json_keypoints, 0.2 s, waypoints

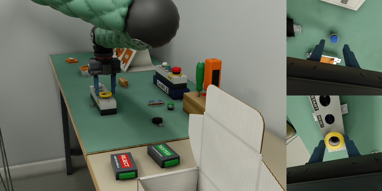R 494 -257 76, 0 0 -100, 93 -37 0, 49. L 797 171 72, 0 0 -100, -37 -93 0, 48. Base. Camera -188 -1269 498, 61 71 -34, 76 -65 0
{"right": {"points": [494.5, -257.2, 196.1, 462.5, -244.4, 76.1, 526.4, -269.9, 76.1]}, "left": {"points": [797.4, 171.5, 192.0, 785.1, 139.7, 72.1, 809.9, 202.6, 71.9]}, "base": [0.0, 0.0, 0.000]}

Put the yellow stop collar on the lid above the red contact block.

{"right": {"points": [494.4, -256.4, 197.1, 467.2, -245.2, 77.2, 521.8, -267.1, 77.1]}, "left": {"points": [797.0, 171.1, 192.5, 785.3, 139.2, 72.5, 809.6, 202.3, 72.4]}, "base": [0.5, 0.0, 0.000]}
